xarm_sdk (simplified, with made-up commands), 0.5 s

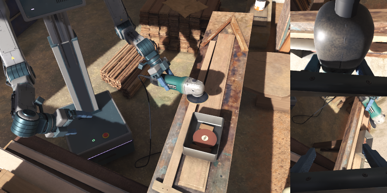R 675 -75 1004, -19 73 -65, 20 68 71, 99. L 549 373 894, 58 29 -76, -54 84 -9, 59. Camera 1357 -64 1746, -66 25 -71, 42 90 -8
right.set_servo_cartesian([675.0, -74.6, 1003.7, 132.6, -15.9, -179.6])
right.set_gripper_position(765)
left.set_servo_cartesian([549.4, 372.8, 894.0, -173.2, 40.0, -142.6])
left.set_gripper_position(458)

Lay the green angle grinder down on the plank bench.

right.set_servo_cartesian([674.0, -75.1, 1004.4, 132.5, -15.8, -179.6])
left.set_servo_cartesian([550.1, 457.1, 828.2, -180.8, 48.0, -143.1])
left.set_gripper_position(380)
